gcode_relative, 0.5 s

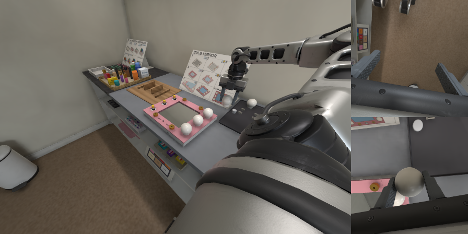R 252 -628 116, 0 0 -100, -100 -9 0, 50. L 293 199 396, 0 0 -100, 0 100 0, 110. Base. Head -48 39. Camera 98 -63 433, 52 -57 -63, -74 -68 0

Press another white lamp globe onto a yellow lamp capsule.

T1 G91 G1 X92.8 Y67.5 Z0.0 A-0.1 B0.1 C0.5 S40.0
